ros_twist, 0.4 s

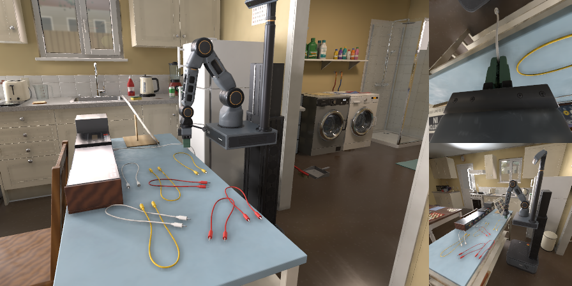R 331 1 37, 1 0 -100, 26 97 1, 3. Base. Camera 746 1391 472, -37 -89 -28, -92 38 1

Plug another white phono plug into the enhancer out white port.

twist: {linear: {x: 0.076, y: -0.014, z: 0.212}, angular: {x: -0.02, y: 0.00, z: -0.25}}
gripper: {position: 0.006}
cmd_vel: {linear: {x: 0.000, y: 0.000}, angular: {z: 0.000}}
